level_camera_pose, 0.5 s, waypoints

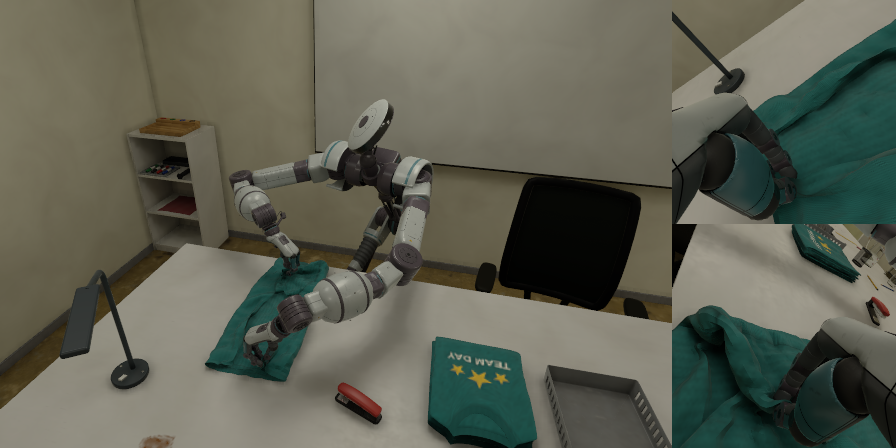R -179 990 1381, 0 100 0, 74 0 -67, 0, tips 21 53 151, 28 69 154, 7 66 152. L -217 1004 916, 0 100 0, 99 0 -15, 0, tips 23 -52 152, 30 -69 155, 6 -65 153. Base. Camera 1051, 1 49 87, 100 -1 0
R455747595500600500574500433000t500500500i500500500m500500500 L446751479500600500599500485000t500500500i500500500m500500500 B500500500

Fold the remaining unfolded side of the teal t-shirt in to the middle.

R451749596500600500574500433000t504526488i501479491m500494497 L438752481500600500598500481000t503471487i499523490m501508496
